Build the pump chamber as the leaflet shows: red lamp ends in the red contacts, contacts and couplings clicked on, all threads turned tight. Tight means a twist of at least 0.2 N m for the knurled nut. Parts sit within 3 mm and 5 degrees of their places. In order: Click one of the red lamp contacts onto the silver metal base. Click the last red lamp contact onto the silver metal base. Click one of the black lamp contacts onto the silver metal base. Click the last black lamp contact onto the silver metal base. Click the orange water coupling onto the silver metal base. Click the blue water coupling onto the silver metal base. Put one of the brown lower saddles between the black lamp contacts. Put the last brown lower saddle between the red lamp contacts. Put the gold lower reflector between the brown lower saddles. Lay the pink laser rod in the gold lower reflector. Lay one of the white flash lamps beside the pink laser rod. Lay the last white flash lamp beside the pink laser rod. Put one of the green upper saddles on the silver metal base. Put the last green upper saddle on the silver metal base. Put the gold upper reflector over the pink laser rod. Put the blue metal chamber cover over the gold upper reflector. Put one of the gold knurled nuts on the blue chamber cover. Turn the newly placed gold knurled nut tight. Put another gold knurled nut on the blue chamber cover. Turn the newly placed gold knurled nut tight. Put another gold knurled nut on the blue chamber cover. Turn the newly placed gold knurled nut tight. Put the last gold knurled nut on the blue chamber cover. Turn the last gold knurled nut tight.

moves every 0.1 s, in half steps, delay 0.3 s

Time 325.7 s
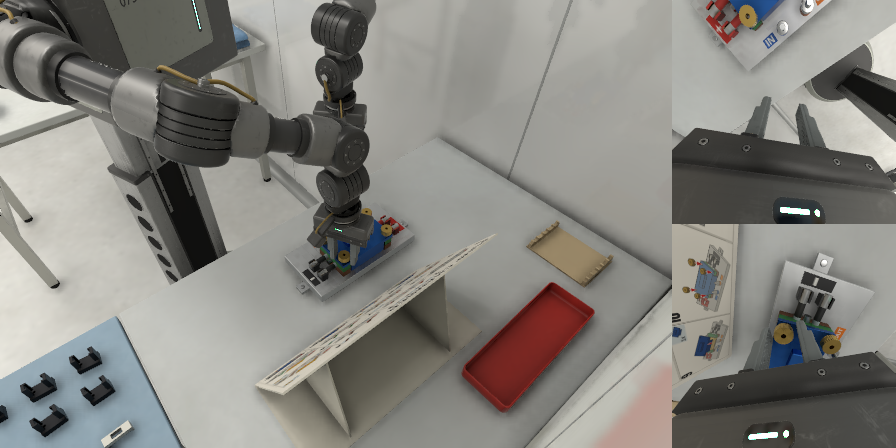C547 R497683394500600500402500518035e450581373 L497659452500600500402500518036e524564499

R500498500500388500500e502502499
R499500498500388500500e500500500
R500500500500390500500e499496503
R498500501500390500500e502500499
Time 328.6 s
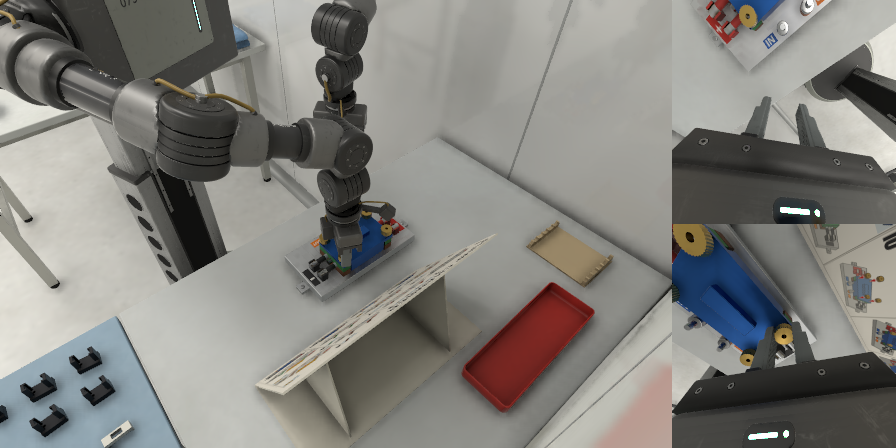C547 R498683393500600500501500400023e448588371 L497660452500600500402500518036e524564499

R499500503500612500500e501502502
R499500503500610500500e500498500
R499500503500610500500e500500500
R499498503500612500500e503500501
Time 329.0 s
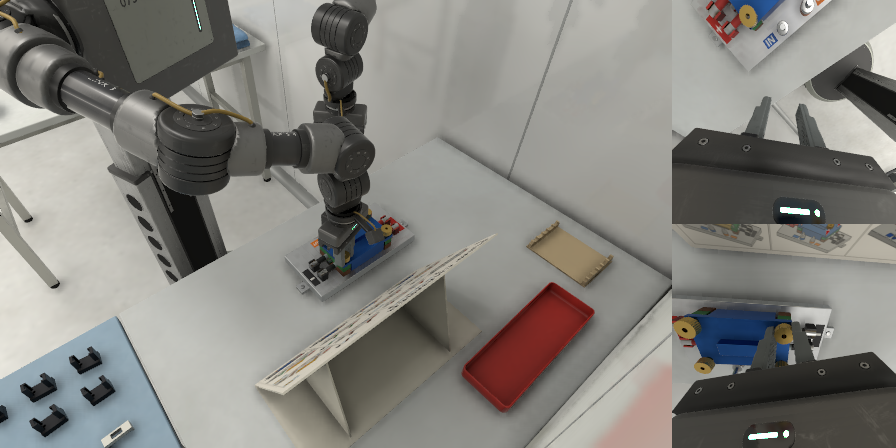C547 R498683393500600500427500432022e447591371 L497659452500600500402500518036e524564499

R499498503498612501500e499502503
R499498503498612501500e502500504
R499498503500610500500e503498501
R499498503500610500500e503498501
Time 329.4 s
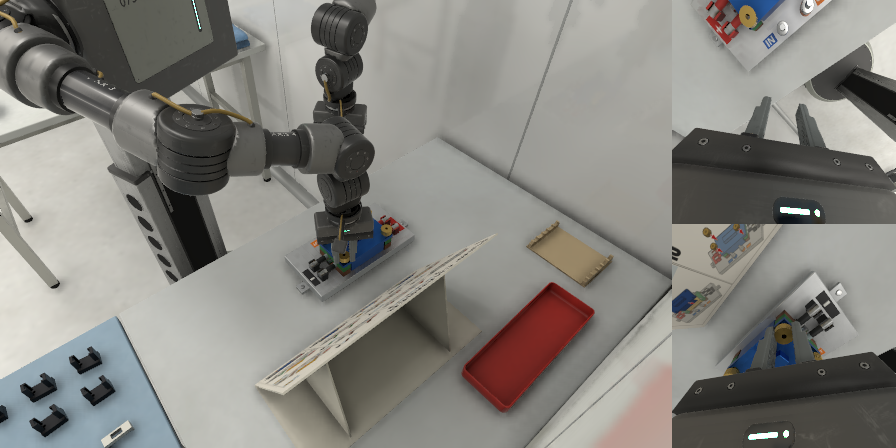C547 R497683393500600500400500507022e447591371 L497660452500600500402500518036e524564499

R499498503500610500500e503498501
R501498502500612500500e501502502
R501498502500612500500e501502502
R501498502500612500500e504496503
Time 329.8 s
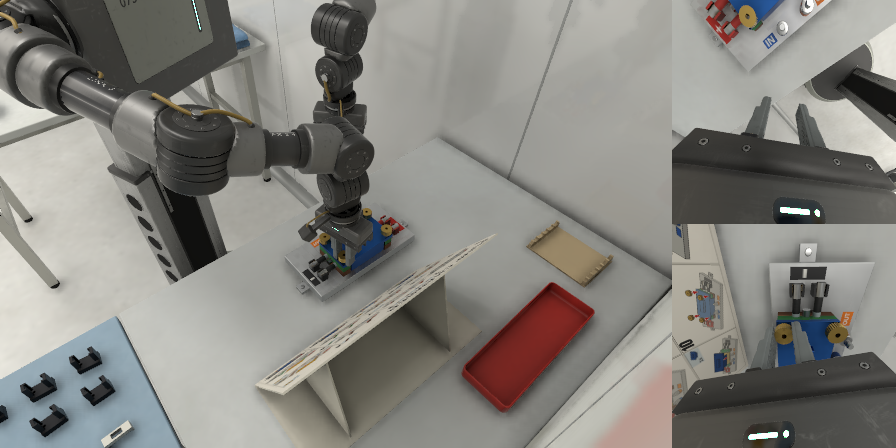C547 R497683393500600500437500577022e447591370 L497660452500600500402500518036e524564499

R501498502500612500500
R501498502500610500500e498514501
R501498502500610500500
R501498502500604500500
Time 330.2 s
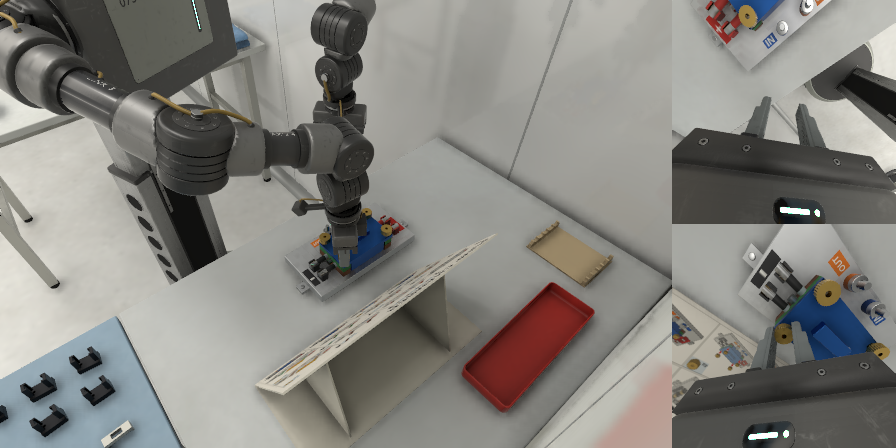C547 R497683394500600500514500599022e446592370 L497660452500600500402500518036e524564499

R500498500500566500500
R500498500500524500500
hold
hold
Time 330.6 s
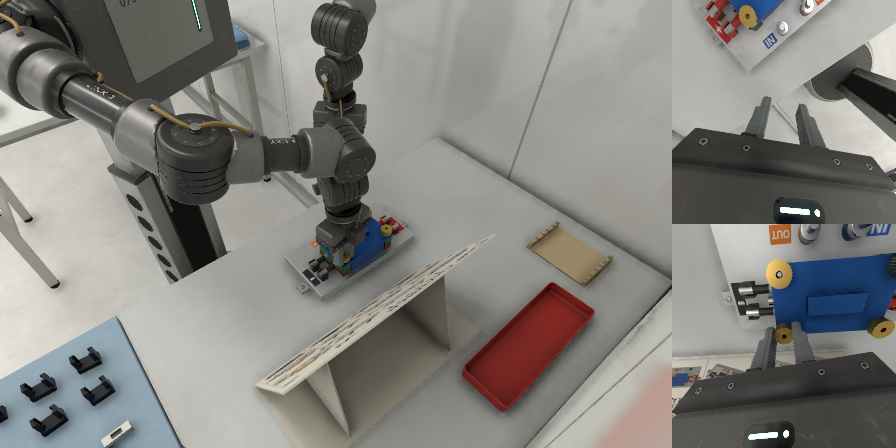C547 R497683394500600500574500568022e446596370 L497659452500600500402500518036e524564499

R500498500500502500513
R500498500500498500500
R500498500500456500500
R498500501500408500500e510478502
R499502503500388500500
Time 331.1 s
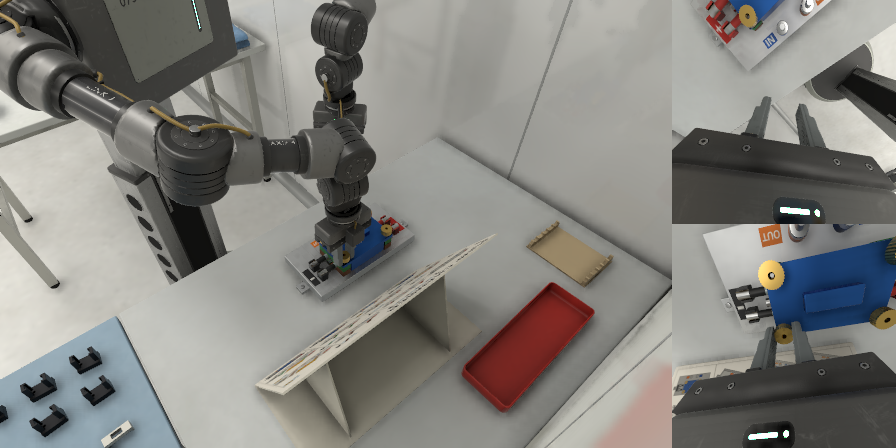C547 R497683394500600500576500565026e445596370 L497659452500600500402500518036e524564499

R500500500500388500500
R500500500500390500500
R500498500500390500500e509470504
R498500501500388500500
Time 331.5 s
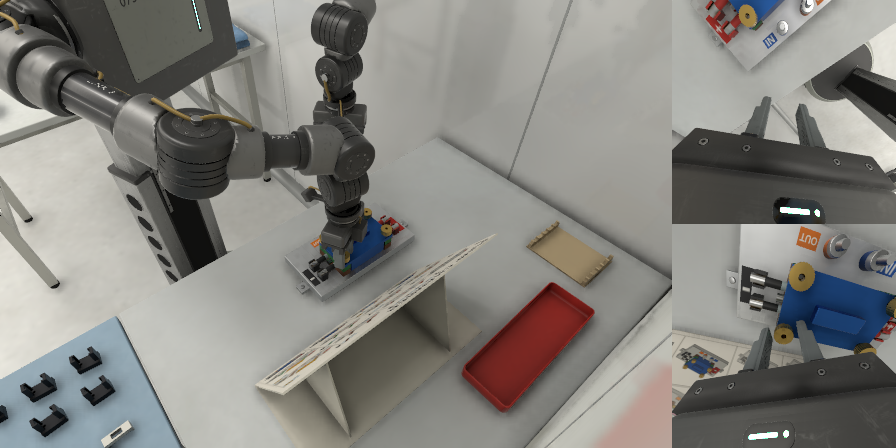C547 R497683394500600500520500598035e447591371 L497660452500600500402500518036e524564499

R500498500500390500500
R500500500500390500500
R500500500500390500500e510470511
R500500500500390500500
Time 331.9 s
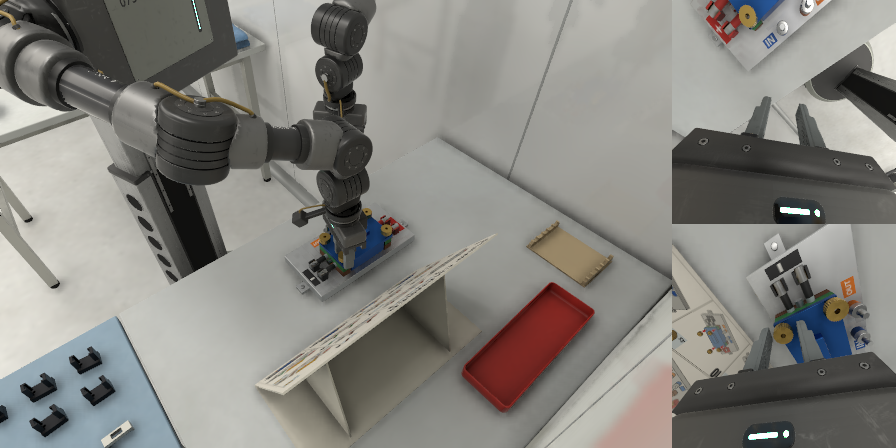C547 R497683394500600500442500581035e448586371 L497660452500600500402500518036e524564499

R500498500500390500500
R500498500500388500500
R500498500500390500500e502492504
R498500501500390500500e500500500
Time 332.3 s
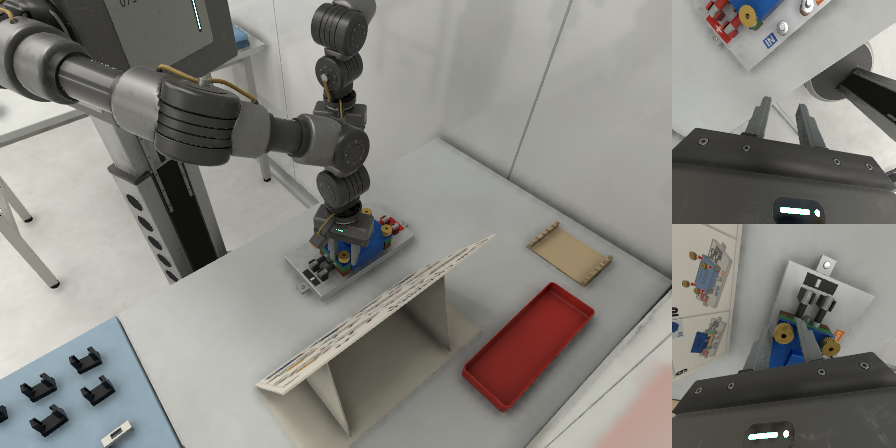C547 R498683394500600500401500513035e450580374 L497659452500600500402500518036e524564499

R499500498500390500500e499502498
R500500500500388500500e500502500
R500500500500388500500e497500499
R500500500500388500500e501496502
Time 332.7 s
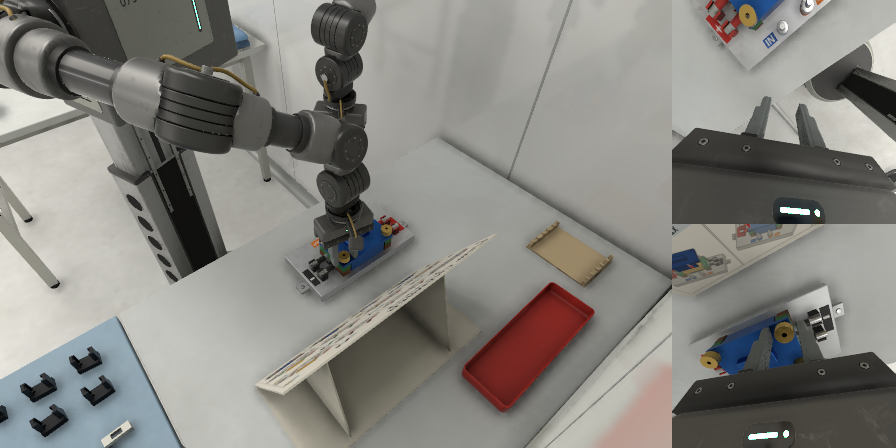C547 R497683394500600500423500436035e450578374 L497659452500600500402500518036e524564499

R500500500500390500500e504496503
R498500501500390500500e502500499
R500498500500388500500e501504497
R500500500501388502500
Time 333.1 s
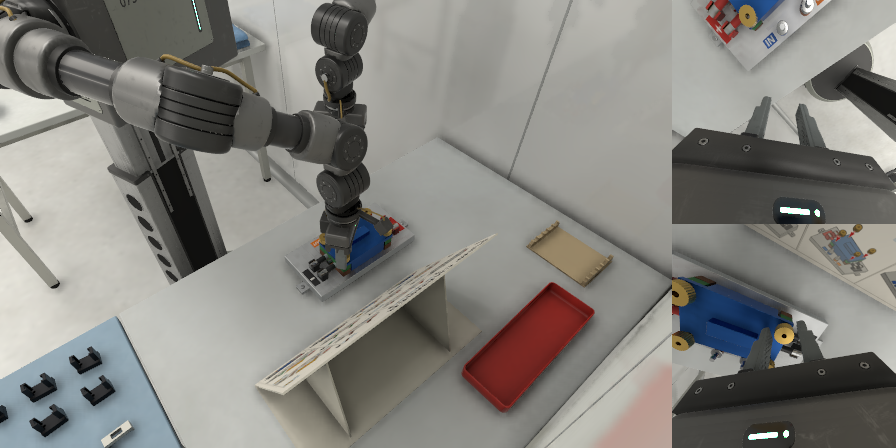C547 R498683394500600499495499400035e451578375 L497660452500600500402500518036e524564499

R500500500501390502500e502498504
R500500500500388500500e498504496
R500500500502394499500e496506493
R500498500502420499500
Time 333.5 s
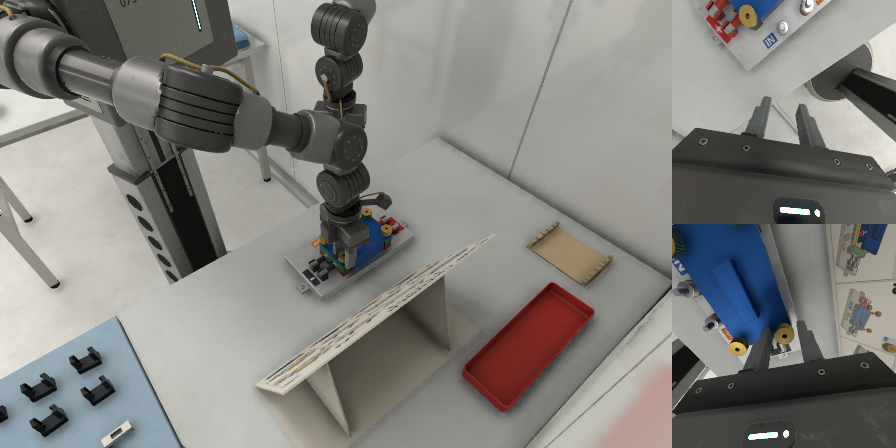C547 R498683394499600499570500429035e451578375 L497659452500600500402500518036e524564499

R497500499500452500465
R498500501500476500500
hold
hold
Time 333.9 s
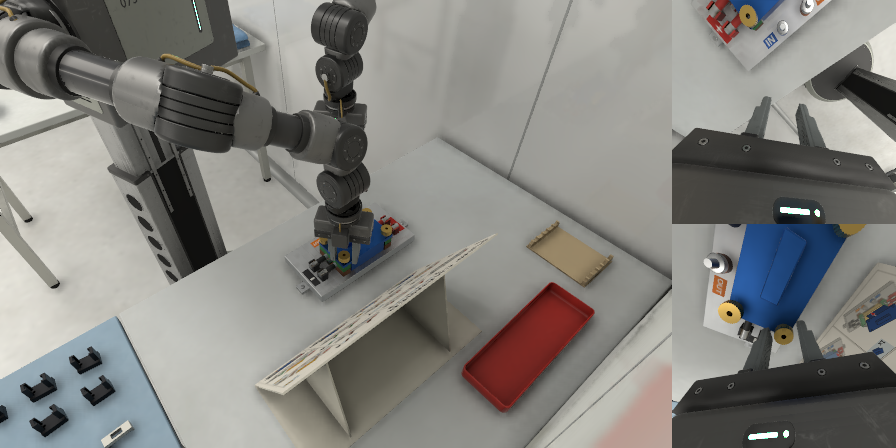C547 R497683394500600500599500487035e451577375 L497659452500600500402500518036e524564499

hold
hold
R499500498500508500500
R500500500500544500500
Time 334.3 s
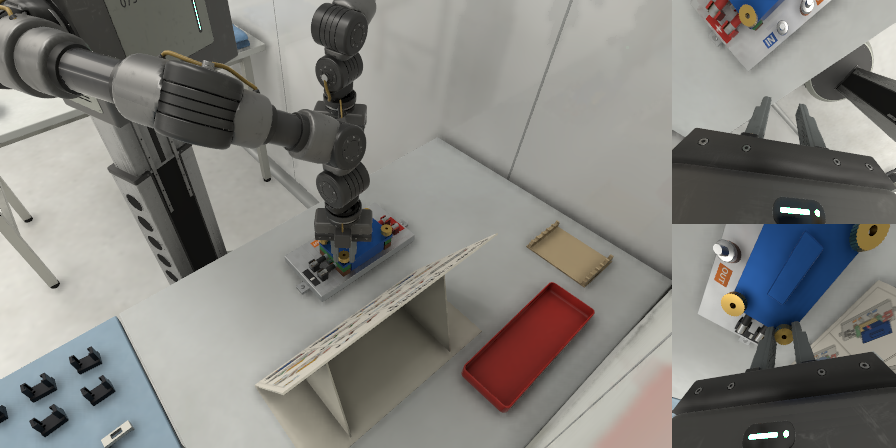C547 R498683394500600500600500494023e451577375 L497660452500600500402500518036e524564499

R500500500500584500500
R500500500500602500500
R499500498500606500500
R497500499500606500500
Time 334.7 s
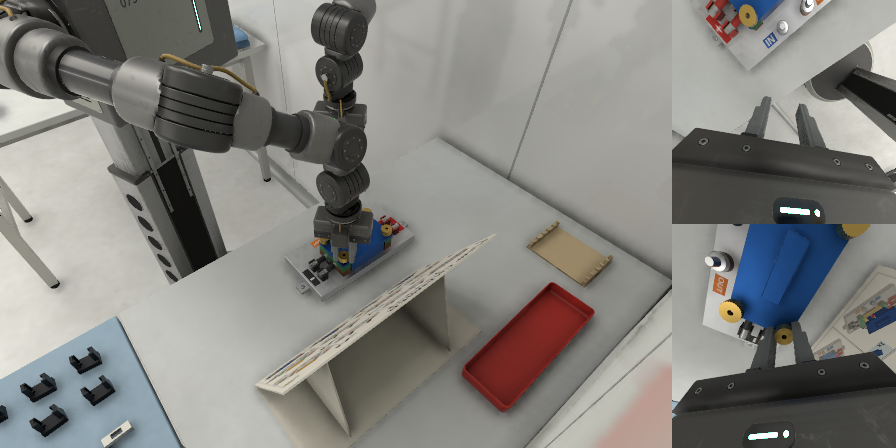C547 R498683394500600500593500463022e450579374 L497660452500600500402500518036e524564499

R497500499500606500500
R498500501500606500500
R498498501500606500500
R498498501500606500500
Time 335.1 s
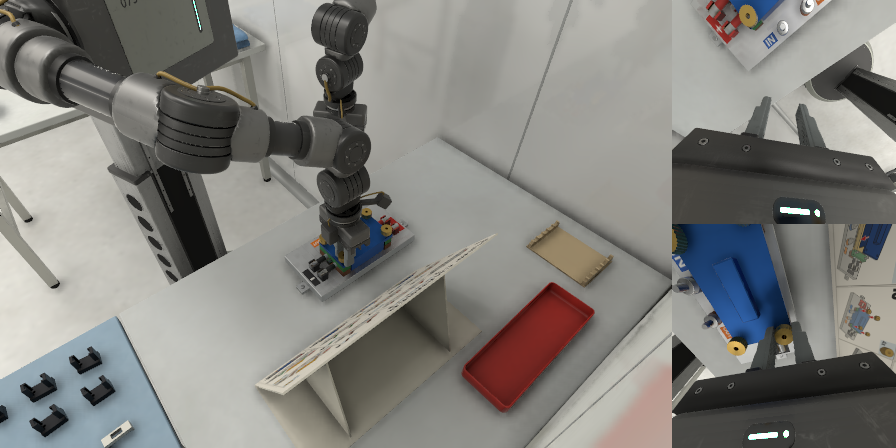C547 R498683394500600500539500408022e448585371 L497660452500600500402500518036e524564499

R496498502500604500500
R496498502500606500500e497512499
R496498502500606500500e504500503
R497498504500606500500
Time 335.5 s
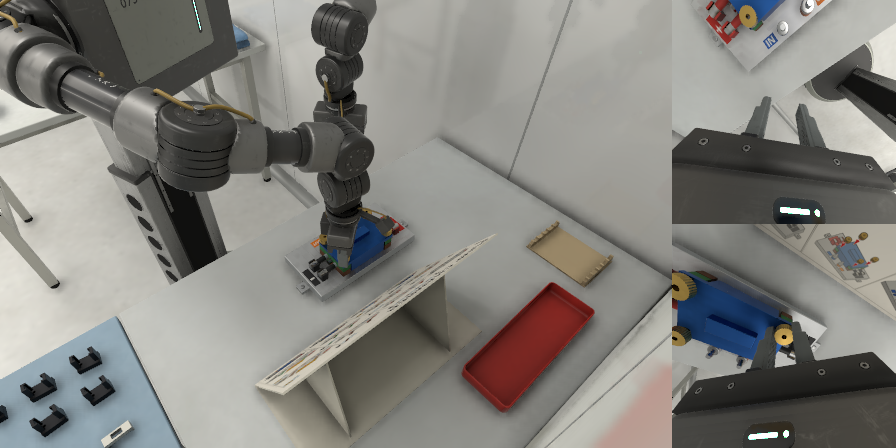C547 R498683393500600500463500407022e447591371 L497660452500600500402500518036e524564499

R497498504500606500500e500500500
R497498504500606500500e500498500
R499498503500604500500e504496503
R499498503500604500500e504496503
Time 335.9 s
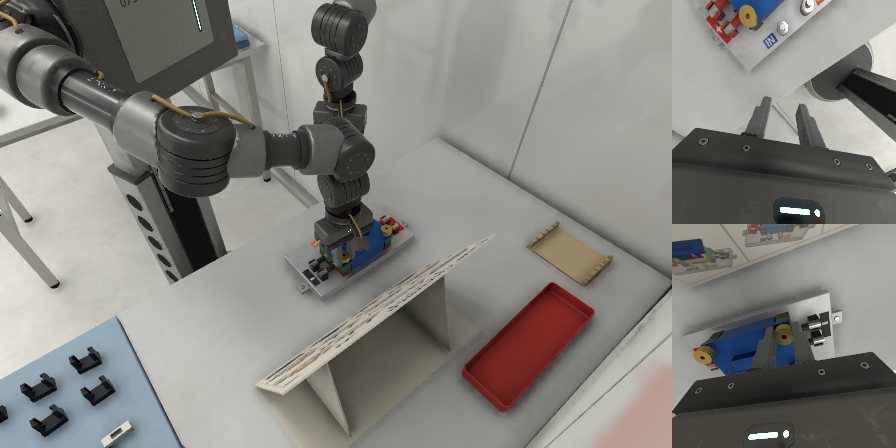C547 R498683393500600500408500462022e447592370 L497660452500600500402500518036e524564499

R500498504500606500500e505500504
R500498504500606500500e501500502
R500498504500606500500e501500502
R502498504500608500500e505500504
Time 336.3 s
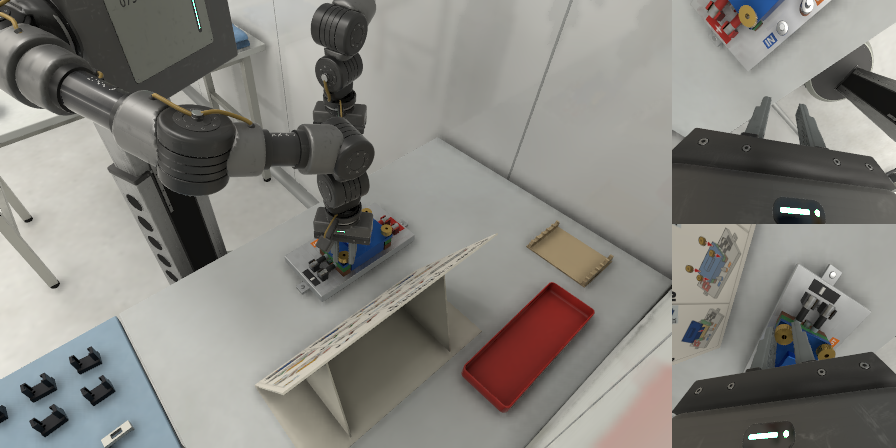C547 R497683393500600500407500538022e447591371 L497659452500600500402500518036e524564499

R502498504500606500500e501498502
R502498504500606500500e501500502
R502498504500606500500e501498502 L501500502
R502498504500606500500
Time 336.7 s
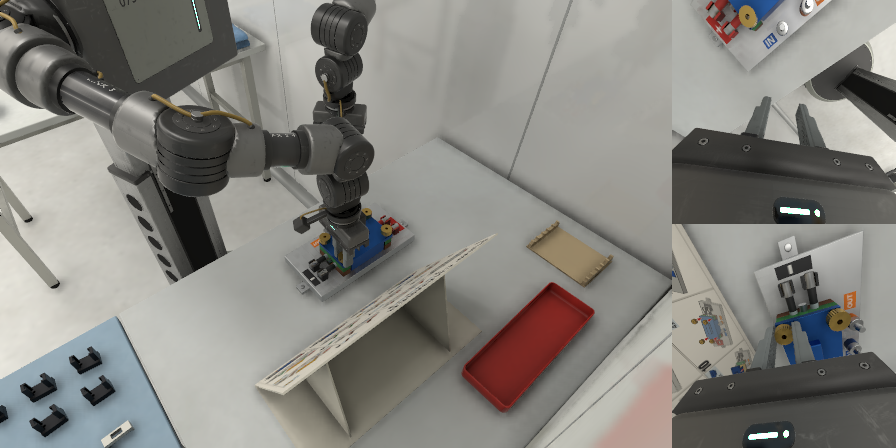C547 R497683393500600500462500592022e447592371 L497659452500600500402500518036e524564499

R504498503500606500500
R503498501500606500500e496516500 L500500500
R503498501500598500500
R502498499500562500500
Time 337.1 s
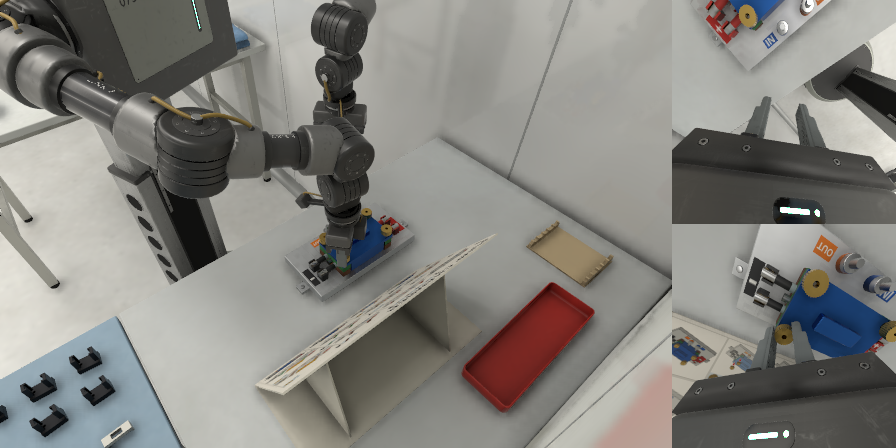C547 R497683394500600500539500592023e446594371 L497660452500600500402500518036e525564499

R502498499500524500500
hold
hold
R502498499500502500513
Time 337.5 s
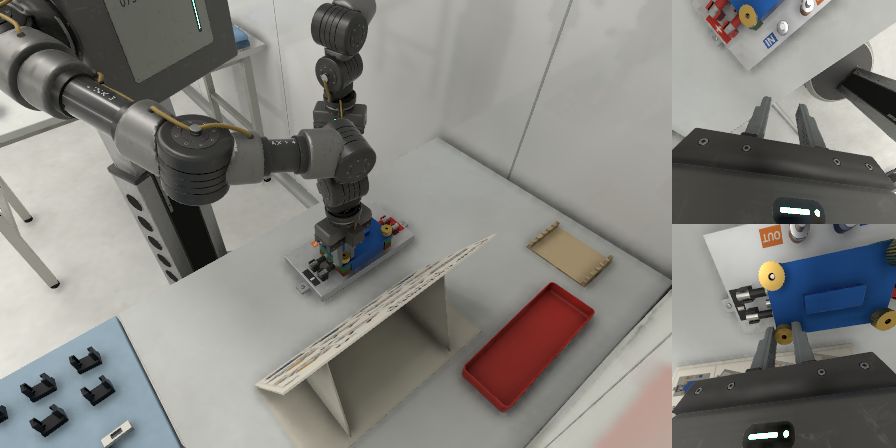C547 R497683394500600500577500564022e446596371 L497660452500600500402500518036e524564499

R502498499500496500500
R500498500500458500500
R498500501500416500500
R498500501500396500500
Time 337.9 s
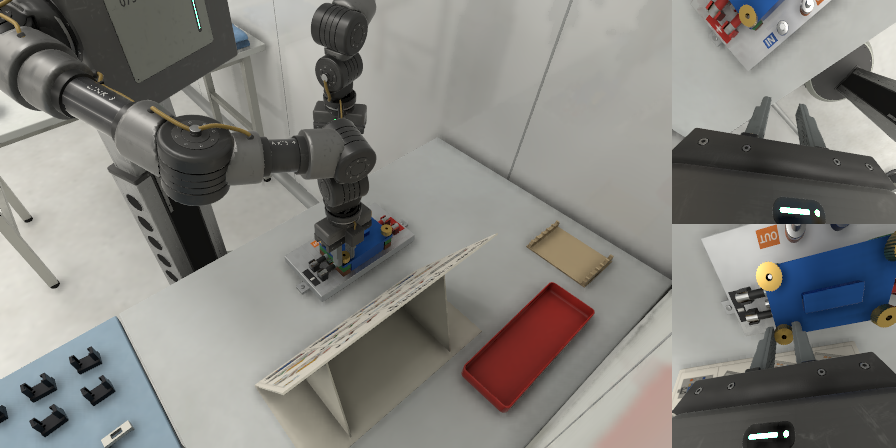C547 R498683394500600500577500564035e446596371 L497660452500600500402500518036e524564499

R500500500500396500500e508474503
R500500500500398500500
R500500500500396500500
R500500500500398500500
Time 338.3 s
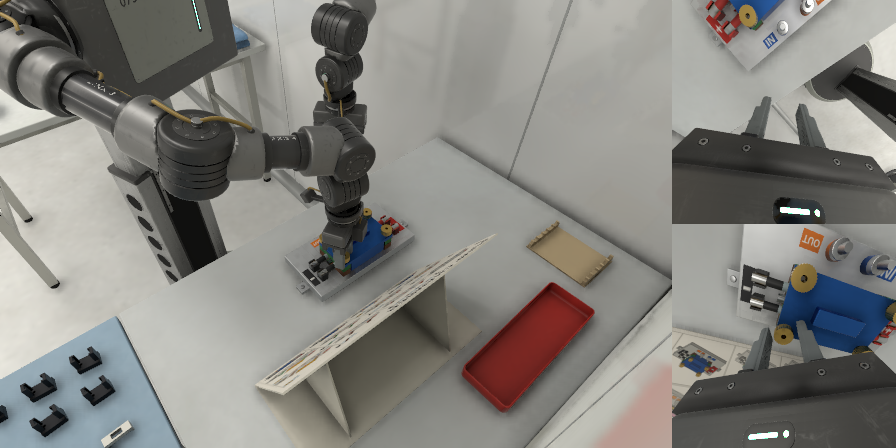C547 R497683394500600500519500598035e447592371 L497660452500600500402500518036e524564499

R500498500500398500500e507472505
R500498500500398500500
R500498500500398500500
R498500501500400500500
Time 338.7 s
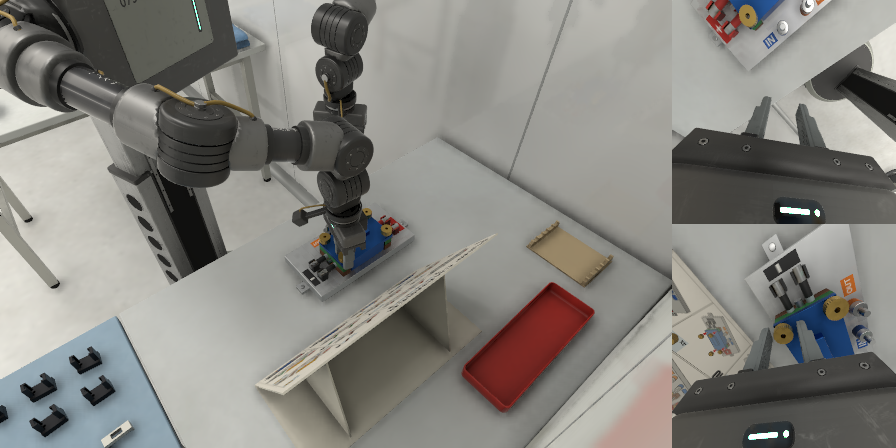C547 R497683394500600500446500584035e448587372 L497660452500600500402500518036e524564499

R500500500500400500500e505470509
R500500500500398500500
R500498500500396500500
R500500500500398500500e504484507
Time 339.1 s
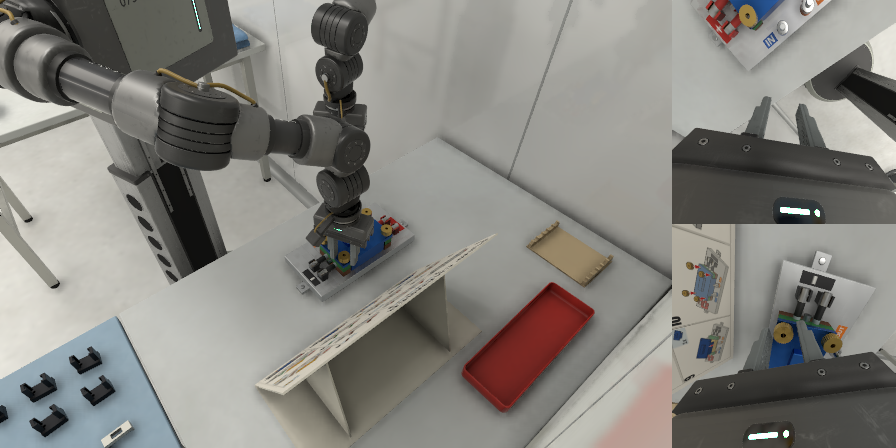C547 R497683394500600500403500524035e450582373 L497660452500600500402500518036e524564499

R500500500500398500500e500500500
R498500501501398502500e499508498
R499500498500398500500e499500498
R500500500500398500500e501498502
